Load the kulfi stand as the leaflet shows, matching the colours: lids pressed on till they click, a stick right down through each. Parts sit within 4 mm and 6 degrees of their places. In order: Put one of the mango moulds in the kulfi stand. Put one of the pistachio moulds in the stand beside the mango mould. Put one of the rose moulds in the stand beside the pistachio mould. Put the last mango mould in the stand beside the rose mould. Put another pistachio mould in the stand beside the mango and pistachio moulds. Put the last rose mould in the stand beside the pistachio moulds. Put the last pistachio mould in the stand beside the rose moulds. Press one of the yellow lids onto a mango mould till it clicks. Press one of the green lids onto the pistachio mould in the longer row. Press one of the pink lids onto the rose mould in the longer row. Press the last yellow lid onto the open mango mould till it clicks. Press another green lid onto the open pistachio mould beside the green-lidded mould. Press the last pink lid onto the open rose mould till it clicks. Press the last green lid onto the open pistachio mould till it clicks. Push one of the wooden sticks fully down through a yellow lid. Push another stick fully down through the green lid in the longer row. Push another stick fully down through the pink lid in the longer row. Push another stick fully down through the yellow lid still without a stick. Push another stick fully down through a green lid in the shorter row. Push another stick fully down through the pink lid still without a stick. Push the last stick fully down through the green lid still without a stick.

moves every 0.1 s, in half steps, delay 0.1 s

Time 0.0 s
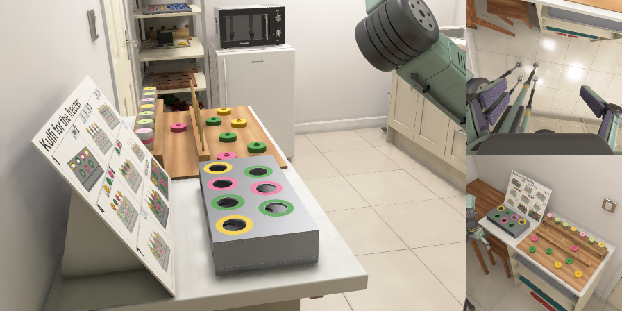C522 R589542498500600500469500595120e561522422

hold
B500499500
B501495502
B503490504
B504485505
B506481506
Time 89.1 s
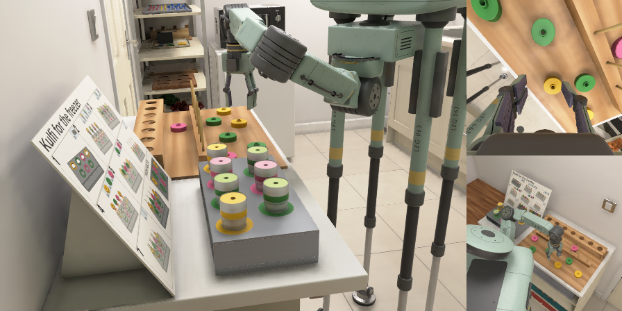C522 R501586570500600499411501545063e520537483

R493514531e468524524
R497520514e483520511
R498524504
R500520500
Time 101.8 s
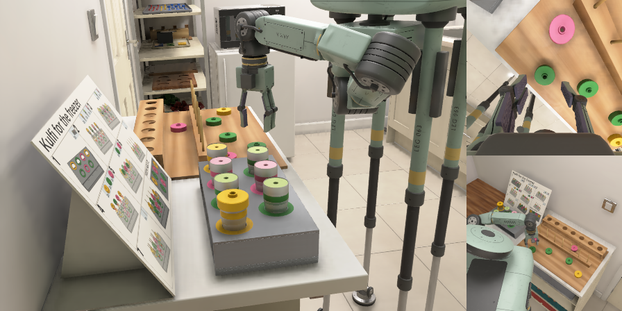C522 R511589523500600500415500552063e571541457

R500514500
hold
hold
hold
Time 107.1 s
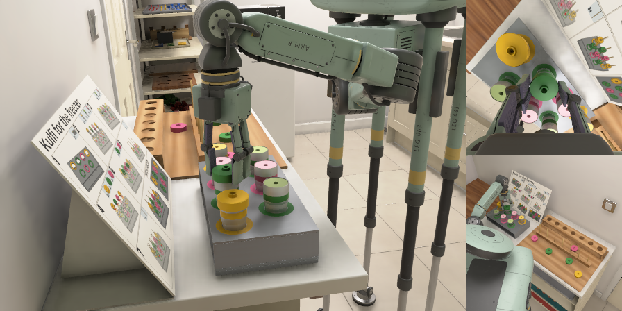C522 R493577426500600500415500553050e573546455

R500524500
R500520500
R500528500
R500528497
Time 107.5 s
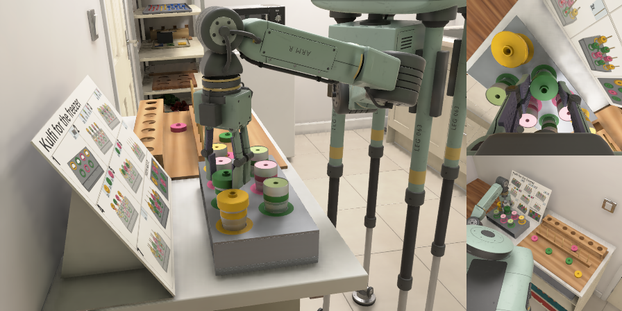C522 R493579426499600499415500553050e574548454

R499524499
R499510499
R500498500
R500492500
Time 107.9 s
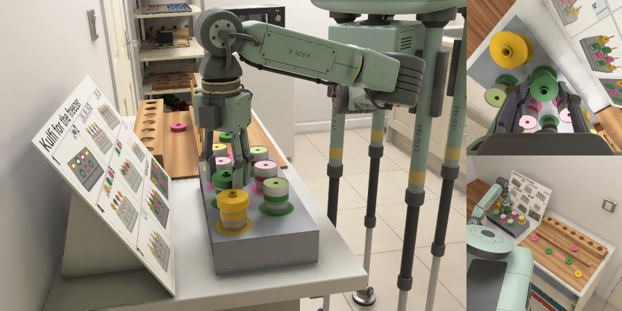C522 R493580426500600500415500553050e574548454

R500486500
R500486500
R500492500
hold
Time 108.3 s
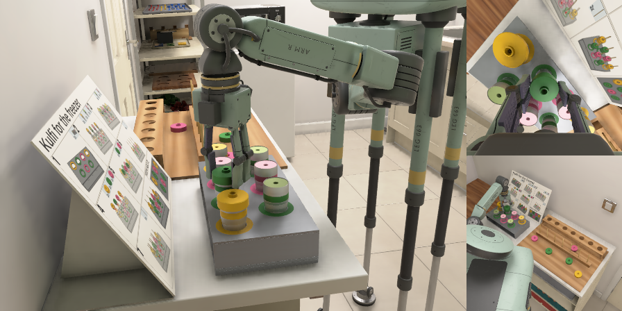C522 R493578426500600500415500553049e573547454

R500498500
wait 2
R500506500
R500514500
R500512500
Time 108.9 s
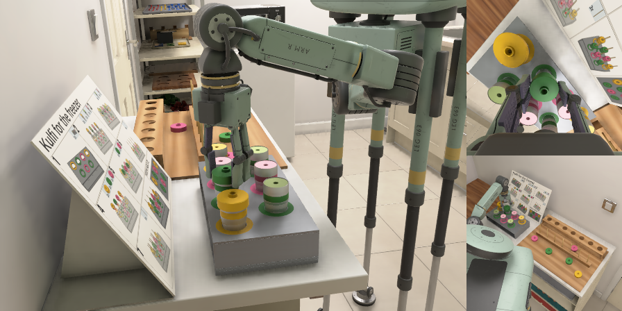C522 R493578426500600500415500553049e573547454

R500506500500500500513
hold
hold
hold
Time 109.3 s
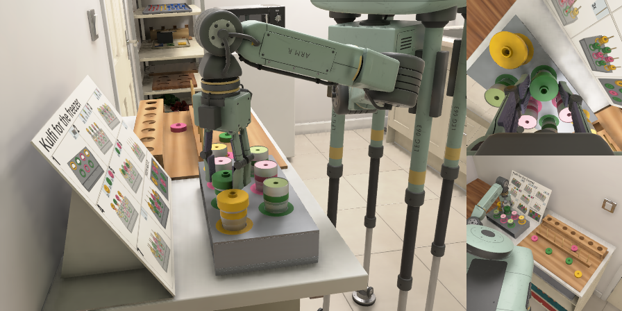C522 R493580426500600500415500553056e574548454

hold
hold
R500484500
R500466500
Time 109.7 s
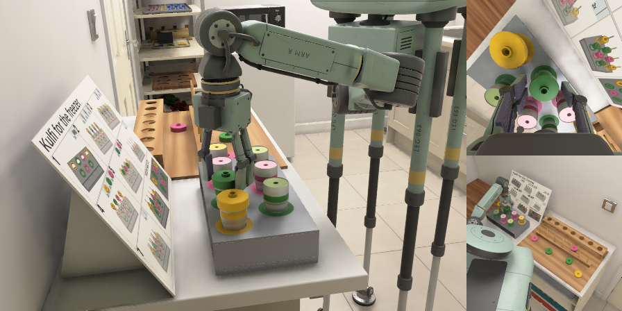C522 R493580426500600500415500553063e574548454

R501456504500504500500
R501458510500506500500
R499468531500506500500
R497480555500508500500
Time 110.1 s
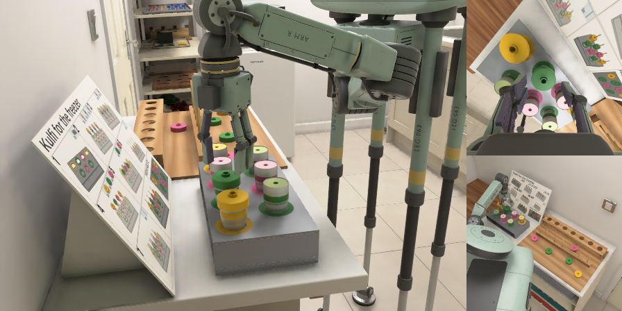C522 R493571427500600500416500555063e572544455

R497492579500508500500
R498500595501508499500
R499506605501508499500
R498508609501508499500
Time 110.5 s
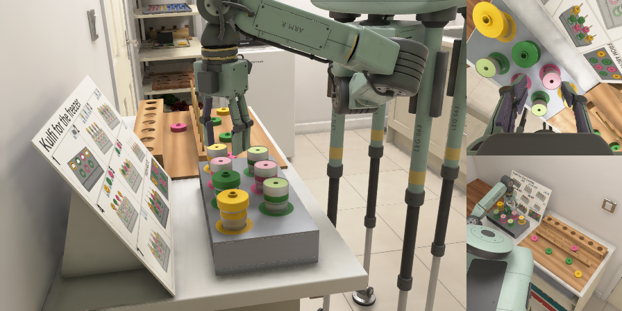C522 R492570445500600499420500560063e575542456

R498510606503506500500
R496512607503506500500
R496516607503506500500
R498516606501506499500e488490505
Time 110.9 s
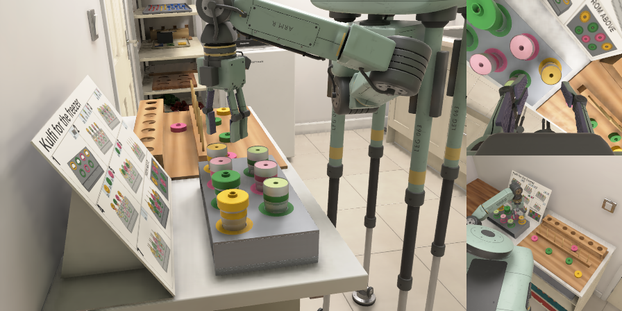C522 R492572468500600499423500564063e576542456

R498518606501506499500e484488507
R495518606503506500500
R495522603503508500500
R498526598503508500500
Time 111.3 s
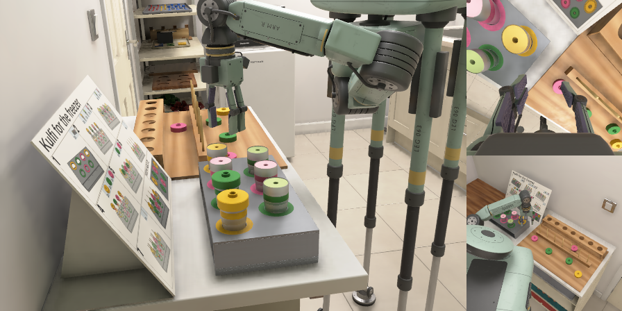C522 R491576490500600499426500567063e573539457

R498528583501508501500
R499532561501508501500
R499540537501508499500
R498546515
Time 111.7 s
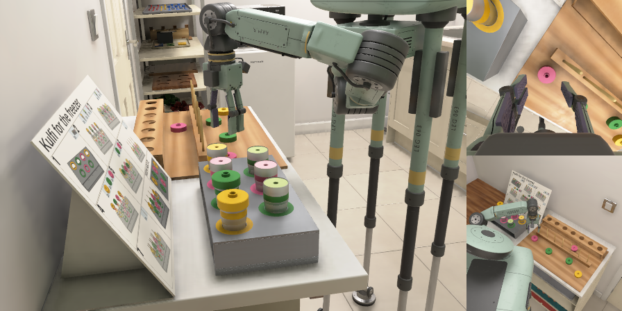C522 R491582506500600499430500571063e566539458

R500544503
R500538500501502501500
R500524500
R500514500
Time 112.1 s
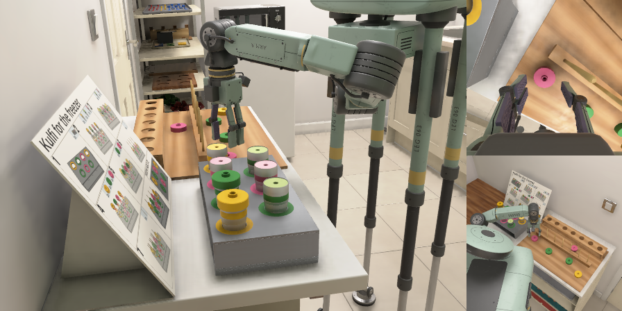C522 R491591507500600500432500573063e565543457

hold
hold
hold
R499512499
R499526499
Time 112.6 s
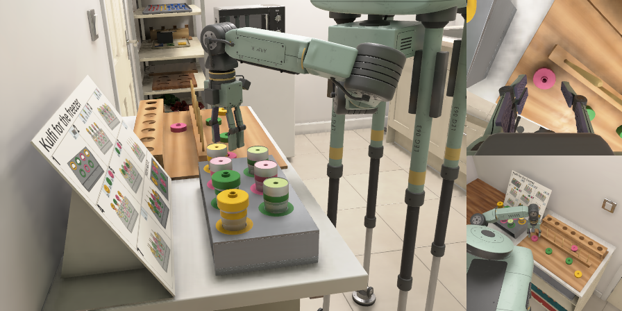C522 R491592507500600500432500573063e565544456

R500538500e500508497
R501540501
R500530500
R500522500500500500477
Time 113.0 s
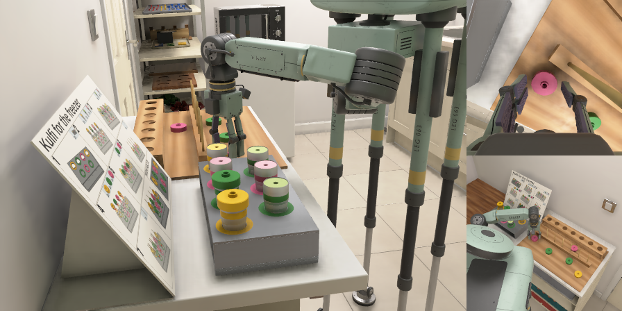C522 R491599507500600500432500573063e565546456

R500512500
R500504500
hold
hold
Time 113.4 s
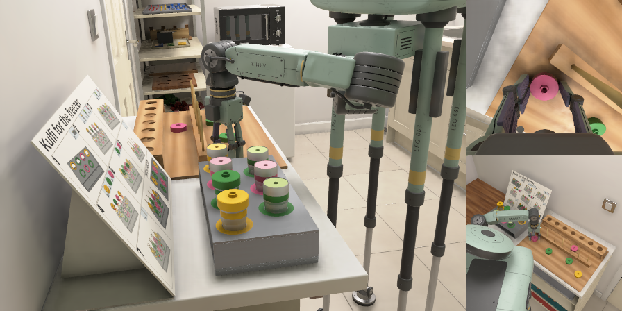C522 R491602507500600500432500573052e565548455

hold
hold
hold
R500484500500498500500
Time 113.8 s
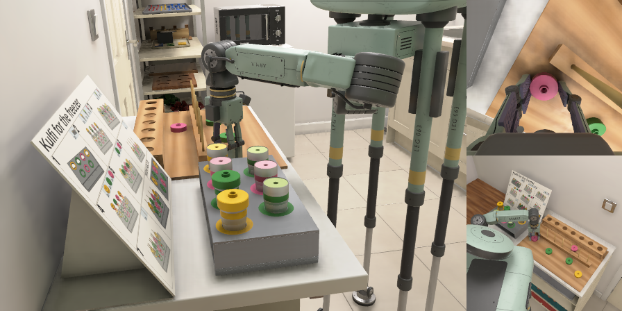C522 R491602507500600500432500573050e565548455

R500462500
R500438500500496500500
R500422497500494500500
R499416482500492500500
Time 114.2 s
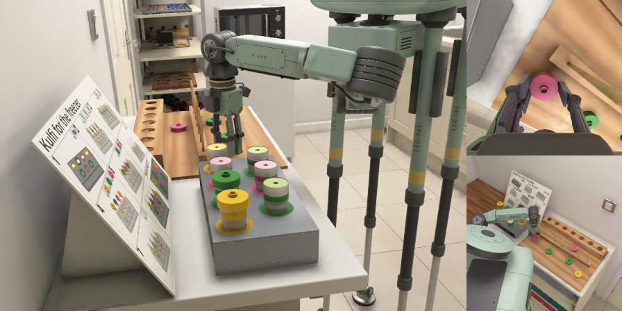C522 R491595507500600500430500572049e565544456

R500420462499490499500
R499432435499488499500
R499446414500486500500
R498462398500488500500
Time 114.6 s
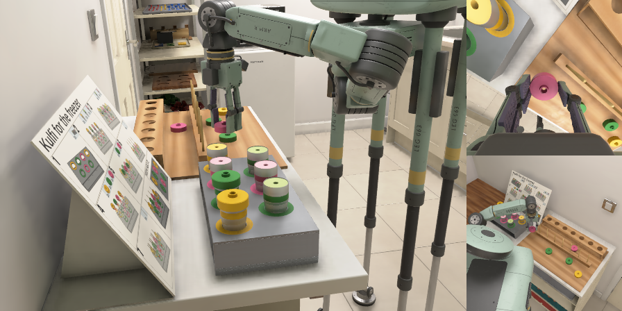C522 R491578499500600500425500566049e569538458

R498470392500490500500
R498480390499492499500
R498484390497492500500e516502499
R498488392497492500500e511500500
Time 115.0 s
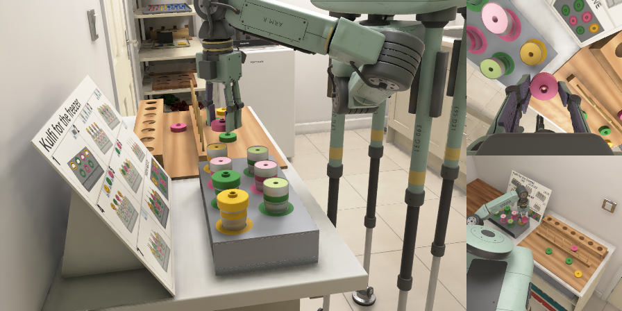C522 R490571476500600501420500561049e573540457

R500488394497494500500
R499490405499494501500
R499494422499494501500
R498500442497494500500
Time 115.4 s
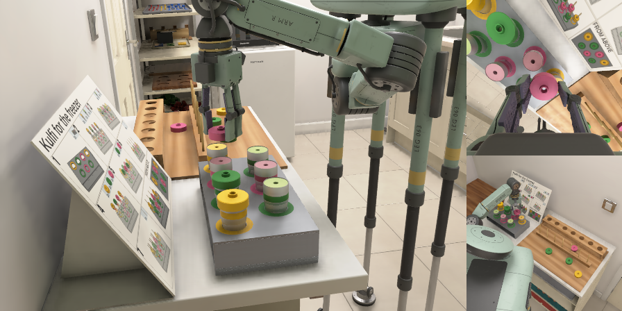C522 R490568454500600501417499556049e574540457

R497506459497494500500
R499516479499494499500
R499526493
R499524499
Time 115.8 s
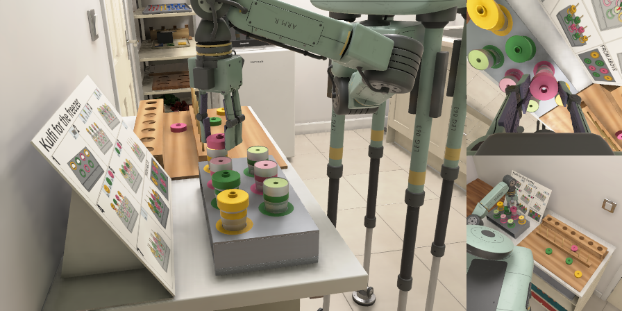C522 R490569445500600500415500553049e573541457

R500514500
hold
hold
hold
